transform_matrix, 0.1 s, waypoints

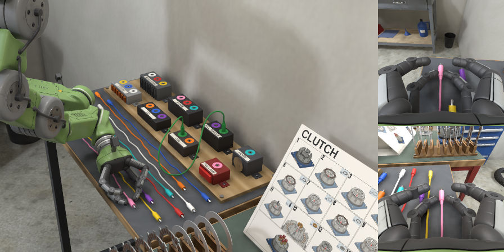R 291 -241 27, -4 -91 -40, -100 4 0, 36, tips 18 -26 131, 18 26 130, -18 14 146, -18 -12 145. L 298 352 27, -3 91 -41, 100 3 0, 36, tips 18 26 131, 18 -26 130, -18 -11 144, -18 11 143. Base. Camera -161 -1246 904, 45 72 -52, 85 -53 1
right matrix: -0.015 -0.999 -0.039 0.291 -0.405 0.042 -0.913 -0.241 0.914 0.002 -0.405 0.027; gripper: 0.036; thumb: 0.018 -0.026 0.131; index: 0.018 0.026 0.130; middle: -0.018 0.014 0.146; ring: -0.018 -0.012 0.145
left matrix: -0.012 0.999 -0.031 0.298 0.407 0.033 0.913 0.352 0.914 -0.002 -0.407 0.027; gripper: 0.036; thumb: 0.018 0.026 0.131; index: 0.018 -0.026 0.130; middle: -0.018 -0.011 0.144; ring: -0.018 0.011 0.143
base: 0.000 0.000 0.000

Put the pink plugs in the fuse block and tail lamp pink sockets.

right matrix: -0.016 -0.999 -0.041 0.290 -0.407 0.044 -0.913 -0.241 0.913 0.002 -0.407 0.026; thumb: 0.018 -0.026 0.130; index: 0.018 0.026 0.131; middle: -0.018 0.007 0.146; ring: -0.018 0.002 0.138
left matrix: -0.012 0.999 -0.031 0.299 0.407 0.033 0.913 0.352 0.914 -0.001 -0.407 0.027; gripper: 0.037; middle: -0.018 0.002 0.138; ring: -0.018 -0.001 0.137
base: 0.001 0.000 0.000
